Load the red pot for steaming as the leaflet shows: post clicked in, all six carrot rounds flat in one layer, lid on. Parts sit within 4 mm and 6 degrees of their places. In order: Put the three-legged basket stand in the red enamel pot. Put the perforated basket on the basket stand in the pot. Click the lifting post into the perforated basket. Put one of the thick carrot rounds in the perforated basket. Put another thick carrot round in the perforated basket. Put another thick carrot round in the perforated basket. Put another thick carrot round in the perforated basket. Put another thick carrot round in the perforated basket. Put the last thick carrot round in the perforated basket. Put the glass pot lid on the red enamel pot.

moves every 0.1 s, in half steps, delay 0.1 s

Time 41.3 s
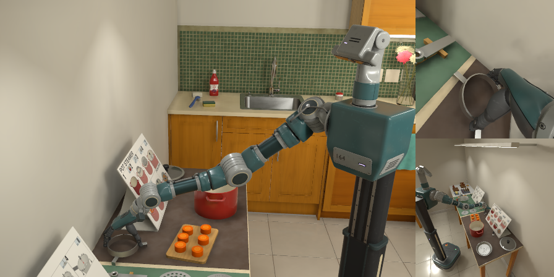C521 R425725572501600501400501502096t515488622i521610621m504607625r488604622l472603603e529656589

Rt500510502m500491501
Rt499508502
Ri500495502
hold
R504494499
R506488500
R506476500
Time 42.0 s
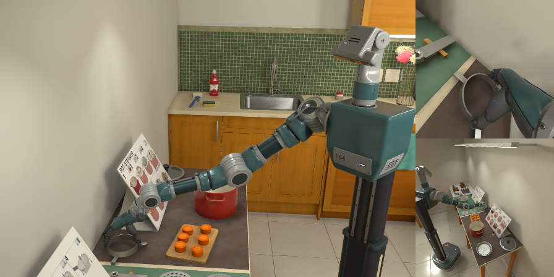C521 R425724572501600501400501502096t515487622i521610621m504607625r488604622l472603603e529657590

R504464501
R504454499
R504452499
R504460501
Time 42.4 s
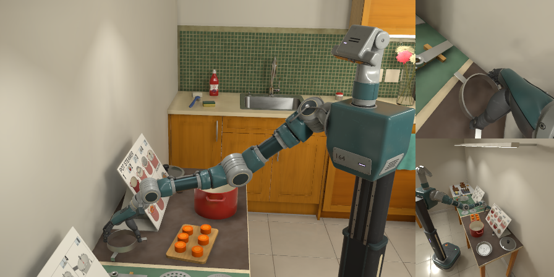C521 R426717572501600501400501502096t515487622i521610621m504607625r488604622l472603603e530658593

R504470501
R504482499
hold
Rt498508502m501490502
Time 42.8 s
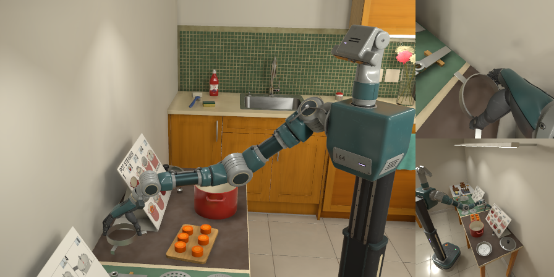C521 R426712572501600501400501502096t515487622i521610621m504607625r488604622l472603603e530658593

hold
hold
hold
R504488501
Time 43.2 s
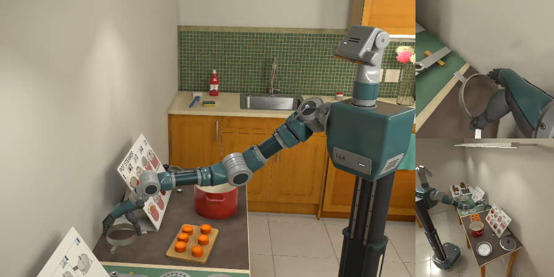C521 R425712572501600501400501502096t514486622i521610621m504607625r488604622l472603603e530658593

R504480501
R504466501500502500500
R506450500
R509432504t500508502i499496502
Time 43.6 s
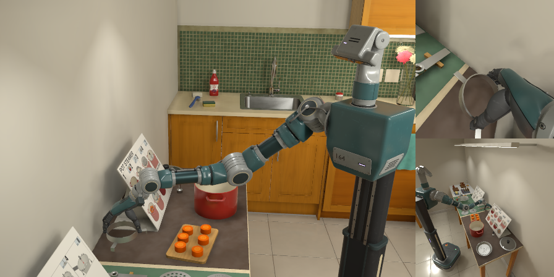C521 R426706573501600501400501503096t514486622i521610621m504607625r488604622l472603603e530658595

R515420511500502500500
R523412519500504500500
R534410526500506500500
R544416534500508500500
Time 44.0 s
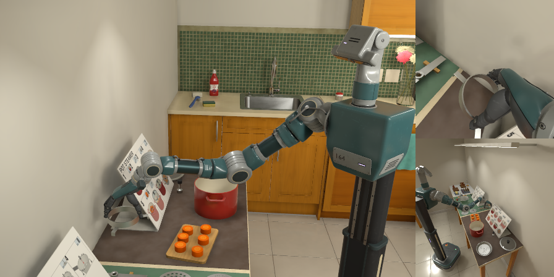C521 R430688577500600501400500506096t515486622i521611621m504607625r488604622l472603603e532658601

R552426542500508498500
R560438551500508498500
R566446555500508498500
R569458559500508500500
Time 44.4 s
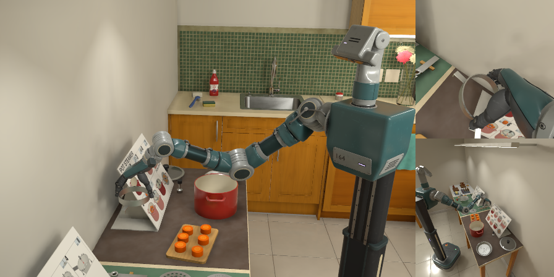C521 R442674587501600501401500512096t515486622i521611621m504607625r488604622l472603603e537660612

R572466562500508500500
R576474563500508498500
R576480563500508498500
R576486563500508498500
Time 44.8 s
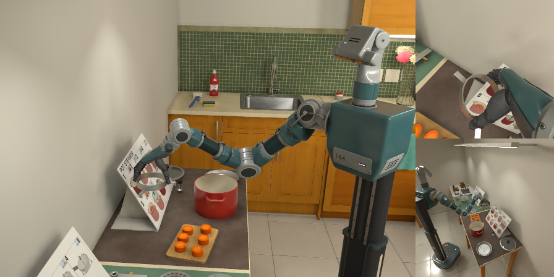C521 R455669599500600501402500517096t515486622i521611621m504607625r488604622l472603603e547664622

R577492565500508498500
R577496565500508498500
R577498567500508500500
R577498567500508500500
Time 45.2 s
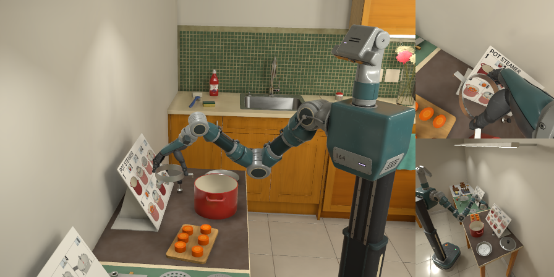C521 R471667612500600500403500523096t515486622i521611621m504607625r488604622l472603603e560668629

R577500567501508498500
R577500565501508498500
R577500565500508498500e569512517
R577500565500508500500e570510515
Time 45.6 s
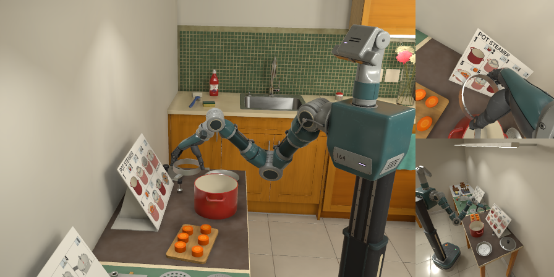C521 R489668628500600500404500530096t515486622i521611621m504607625r488604622l472603603e575672633

R577500565500508500500
R576500563500508500500
R571504560500506498500
R563518554501506498500
